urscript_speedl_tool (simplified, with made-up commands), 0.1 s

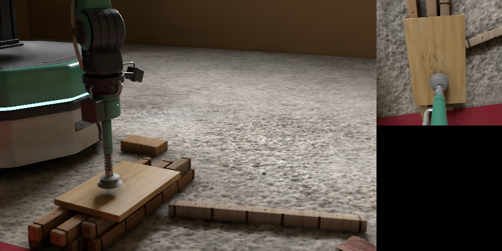R -138 351 805, 2 100 2, 90 0 -44, 40. Camera 430, 0 29 96, 100 -1 0

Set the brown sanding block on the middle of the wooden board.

speedl(in_tool([0.178, -0.077, -0.097, 0.00, 0.00, 0.00]), a=5)
rq_move(0)
